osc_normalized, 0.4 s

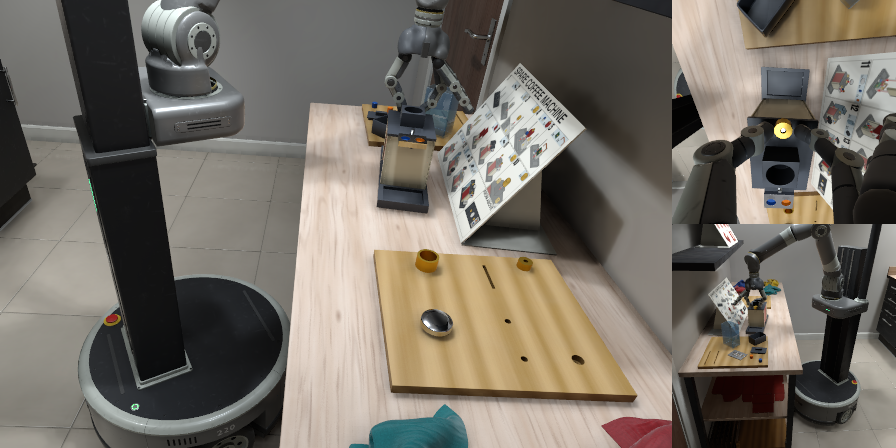R 538 -181 973, 0 0 -100, 80 -60 0, 27, tips 0 -26 176, 30 124 157, 0 24 178, -30 125 157. Base. Camera -188 -994 1329, 46 69 -55, 86 -51 8

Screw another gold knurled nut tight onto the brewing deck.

[0.078, -0.018, 0.000, 0.000, 0.000, 0.000, 0.65, 0.000, 0.000, 0.000, 0.000, 0.000, 0.000, 0.000, 0.000, 0.000, 0.000, 0.000, 0.000, 0.000, 0.000, 0.000]
